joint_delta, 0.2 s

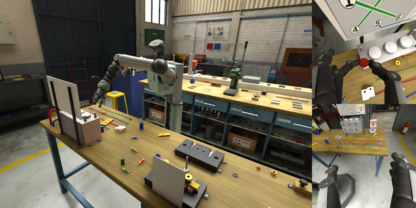R joints 102 143 -73 126 -68 54 148, 257 -459 303, 66 58 -48, 66 -76 -2, 126, tips 0 -75 145, 23 74 147, 0 74 147, -23 74 147. L joints 125 51 -110 99 -73 -9 -127, 672 334 301, 60 11 -79, 13 -99 -4, 16, tips 0 18 144, 23 -77 145, 0 -16 146, -23 -77 145. Torso joints 716. Base. Camera 699 1410 655, -37 -86 -35, -92 39 2

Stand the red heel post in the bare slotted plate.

R500500499500500499500500 L518541465499498482503486t500488495i500500500m500518493r500500500 B500500500
